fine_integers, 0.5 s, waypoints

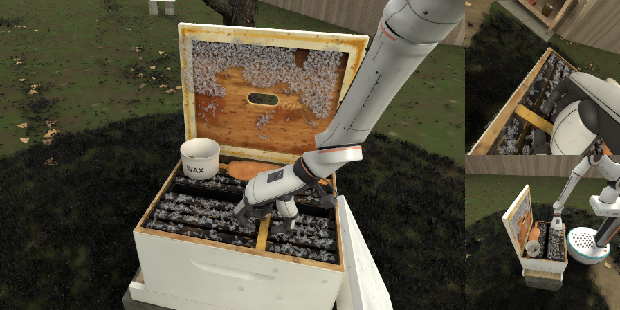R 527 291 638, 0 -1 -100, -2 100 -1, 21, tips 24 37 155, 24 96 157, 9 62 105, -14 57 94, -31 56 84. Camera -20 262 1220, 82 17 -55, 22 -98 2
52715,29096,63773,-325,31392,-98,2090,2368,3692,15456,2409,9629,15665,889,6194,10510,-1392,5686,9364,-3069,5590,8424

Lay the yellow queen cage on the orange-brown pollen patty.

52759,29191,63527,-334,31372,-93,2095,2353,3675,15456,2332,9655,15652,887,6200,10451,-1397,5691,9349,-3043,5592,8430
